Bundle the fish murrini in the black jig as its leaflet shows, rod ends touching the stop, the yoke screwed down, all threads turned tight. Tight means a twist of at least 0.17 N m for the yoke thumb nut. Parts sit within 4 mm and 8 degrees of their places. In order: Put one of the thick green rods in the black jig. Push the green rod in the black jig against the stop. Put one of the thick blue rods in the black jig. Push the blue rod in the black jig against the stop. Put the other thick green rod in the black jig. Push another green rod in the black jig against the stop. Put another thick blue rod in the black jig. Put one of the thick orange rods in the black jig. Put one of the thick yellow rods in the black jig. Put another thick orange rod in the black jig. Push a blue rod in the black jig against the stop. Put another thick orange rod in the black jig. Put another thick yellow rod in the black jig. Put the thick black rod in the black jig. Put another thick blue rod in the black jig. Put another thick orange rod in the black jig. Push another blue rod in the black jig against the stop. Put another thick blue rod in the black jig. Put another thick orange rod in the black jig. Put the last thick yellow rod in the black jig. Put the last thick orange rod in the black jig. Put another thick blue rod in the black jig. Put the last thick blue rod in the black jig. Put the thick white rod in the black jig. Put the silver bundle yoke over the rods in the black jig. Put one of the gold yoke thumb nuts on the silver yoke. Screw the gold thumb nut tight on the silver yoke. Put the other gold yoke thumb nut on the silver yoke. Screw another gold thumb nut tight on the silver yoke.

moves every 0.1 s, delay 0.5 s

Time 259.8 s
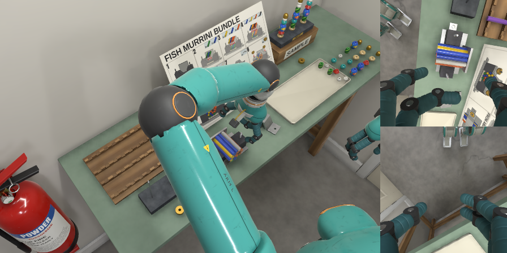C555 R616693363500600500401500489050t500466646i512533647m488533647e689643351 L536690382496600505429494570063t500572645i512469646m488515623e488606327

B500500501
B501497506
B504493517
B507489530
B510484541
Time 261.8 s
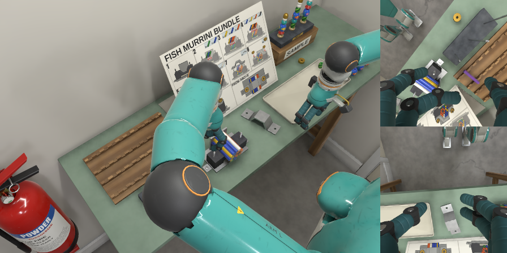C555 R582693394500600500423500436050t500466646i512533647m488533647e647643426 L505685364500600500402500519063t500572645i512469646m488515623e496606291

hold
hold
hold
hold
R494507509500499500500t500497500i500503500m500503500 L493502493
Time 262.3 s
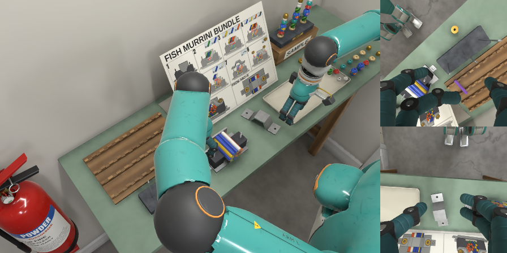C555 R574693397500600500431500428050t500466646i512533647m488533647e638643434 L500685359500600500400500508063t500572645i512469646m488515623e499606286

R488515518500497500500 L484504484
R482523527500495500500 L475507476
R478528534500495500500 L469508470
R478533535500495500500i500501500m500501500 L467510467
R480534531501495500500 L466510466
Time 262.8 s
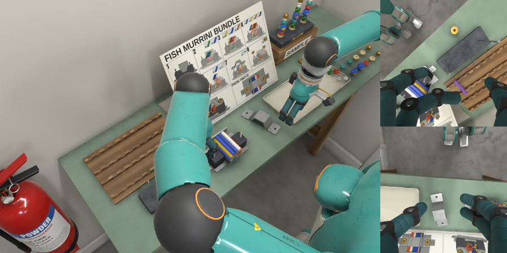C555 R574693397500600500431500428050t500466646i512533647m488533647e638644433 L500685359500600500400500509063t500572645i512469646m488515623e498606285

R487533521501496501500 L467509467
R494528510 L469508469500500500500e497507476
R498517503 L474507474e499504481
L482505482
L490502490
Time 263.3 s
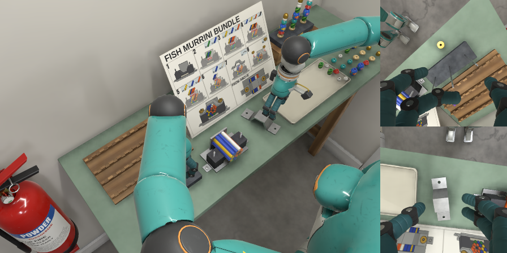C555 R563708413501600499437500422055t500463646i512535647m488535647e634653433 L485689344500600500400500508063t500572645i512469646m488515623e493611270

hold
hold
hold
R498507501500499500500
R495513502500498499500
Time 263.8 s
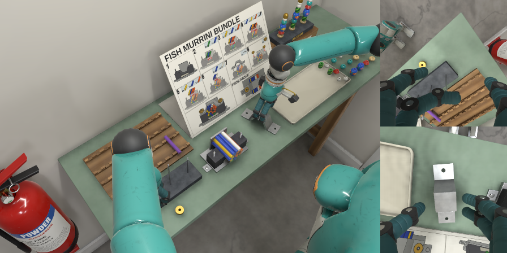C555 R561718417500600500439500421055t500463646i512536647m488536647e633657433 L471693330500600500400500508063t500572645i512469646m488515623e492613260

R496515501
R499513501
R501509500 L500500500
hold
hold
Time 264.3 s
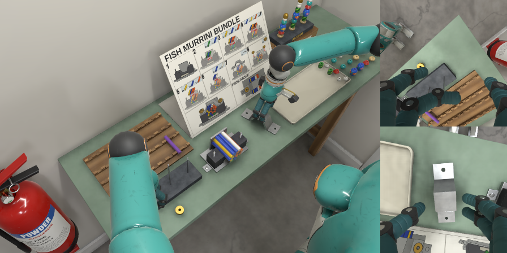C555 R560719417500600500440500420055t500463646i512536647m488536647e632659433 L470693330500600500400500508063t500572645i512469646m488515623e492613261

hold
Rt500505500i500495500m500495500
hold
Rt500505500i500495500m500495500
Rt500505500i500495500m500495500
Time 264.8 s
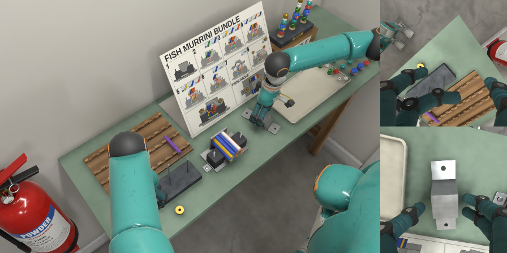C555 R559724418500600500440500420055t500463646i512536647m488536647e632661432 L470693330500600500400500508063t500572645i512469646m488515623e492613261

Rt500506500i500495500m500495500
Rt500506500i500494500m500494500
Rt500506500i500494500m500494500
Rt500501500i500499500m500499500
Rt500509497i500494498m500494498
Rt500517494i500487496m500487496
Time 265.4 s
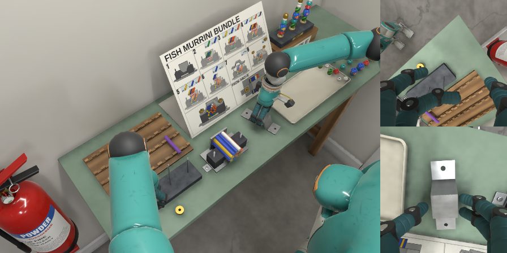C555 R559724418500600500440500420043t500470646i512530647m488530647e632661432 L470693330500600500400500508063t500572645i512469646m488515623e492613261

Rt500523491i500483494m500483494
hold
Rt500522492i500483495m500483495
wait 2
R498488499500499500500
R496476496500496500500
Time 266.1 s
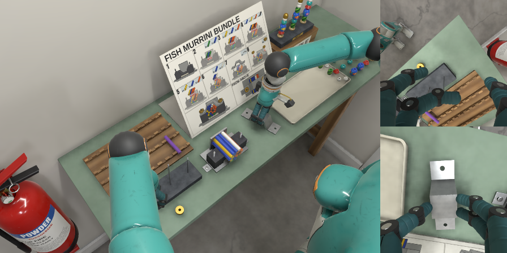C555 R559724418500600500440500420034t500475645i512526646m488526646e632661432 L470693330500600500400500508063t500572645i512469646m488515623e492613261

R490466490500488500500e490481499
R484463482500480500500e481480496
R476468474501471500500e471484492
R471478469500465499500
R467486465500461499500
R465491463501459500500
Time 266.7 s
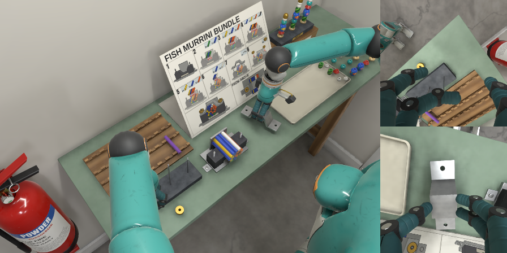C555 R558717417500600500444500417034t500475645i512526646m488526646e631658432 L470693330500600500400500508063t500572645i512469646m488515623e492613261

R466496463501459500500
R468498465500460500500
R474500472500467500500
R481500479500475501500
R490500489500487501500
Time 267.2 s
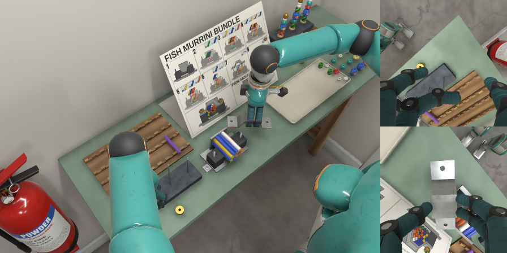C555 R541704398501600501512501401034t500475645i512526646m488526646e610651425 L470693330500600500400500508063t500572645i512469646m488515623e493613261

hold
R500500500
R500500500500500500500
hold
hold
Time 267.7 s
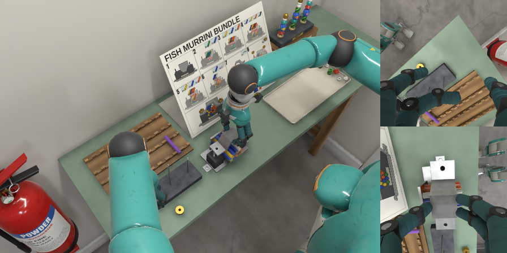C555 R529703385500600501561501421034t500475645i512526646m488526646e596651416 L470693330500600500400500508063t500572645i512469646m488515623e493613261

R497502500
R495505501500500501500
R496504501
hold
R500500500
hold
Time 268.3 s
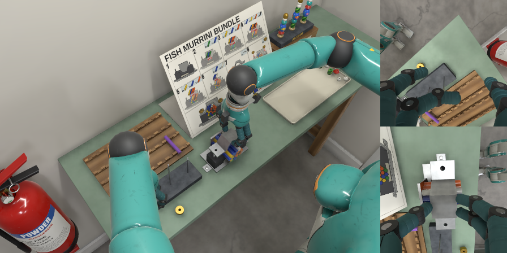C555 R528704385500600501561501421034t500475645i512526646m488526646e595651415 L470693330500600500400500508063t500572645i512469646m488515623e493613261

hold
R500502500
R500504500
R500505499
R500507499
R500499500
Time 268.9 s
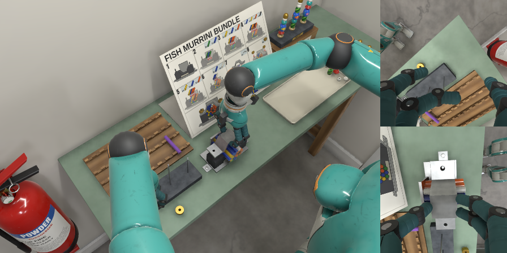C555 R527705385499600501562502421034t500475645i512526646m488526646e595652415 L470693330500600500400500508063t500572645i512469646m488515623e493613261

hold
R499500500
hold
hold
hold
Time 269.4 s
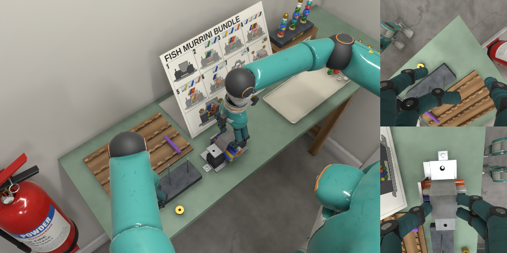C555 R527706385499600501562502421034t500475645i512526646m488526646e595652415 L471693330500600500400500508063t500572645i512469646m488515623e493613261

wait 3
R499501500
R499502500
hold
R499503500
R499504500
R499504500
R500503500
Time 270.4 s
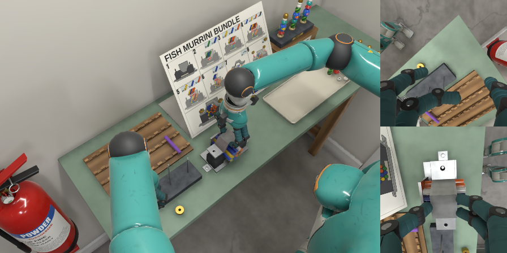C555 R527706385499600501562502421034t500475645i512526646m488526646e595653415 L470693330500600500400500508063t500572645i512469646m488515623e493613261

R500503500
R501505500t500509498i500491498m500491498
R500506500t500488508i500508505m500508505
R500504500t500491508i500505505m500505505
Rt500494506i500503504m500503504
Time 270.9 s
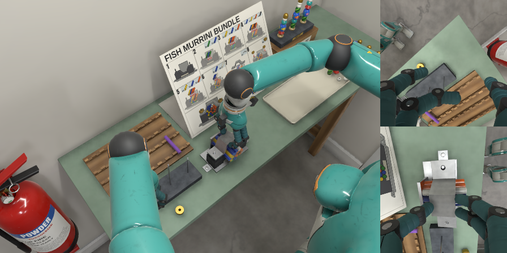C555 R527707385499600501562502421006t500491640i512514643m488514643e595653415 L470693330500600500400500508063t500572645i512469646m488515623e493613261

Rt500501502i500497501m500497501
R500500500t500504500i500495500m500495500
Rt500505500i500495500m500495500
R501500500t500505500i500495500m500495500 L501501500t500496500i500502500m500483514
R508495502i500495500m500495500 L505506502500498500500t500487500m500456524
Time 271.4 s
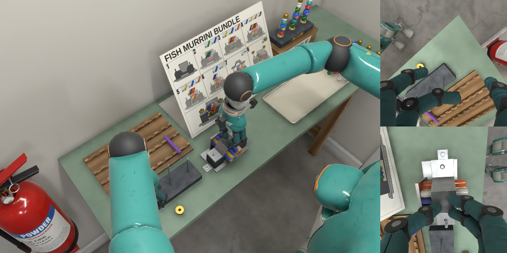C555 R527709385499600501562502421009t500488645i512514647m488514647e595654415 L470693330500600500400500508063t500572645i512469646m488515623e493613261

R517489506t500504499i500497499m500497499 L511513504501496500500t500487500
R530488511t500511494i500491496m500491496 L518521507502493500500t500490500
R542489515t500518490i500486493m500486493 L524527509502491500500t500492500
R548490516499500499500t500518490i500486493m500486493 L527530511503491501500t500491500
R550490517t500510495i500492497m500492497 L527532511503491501500t500487500
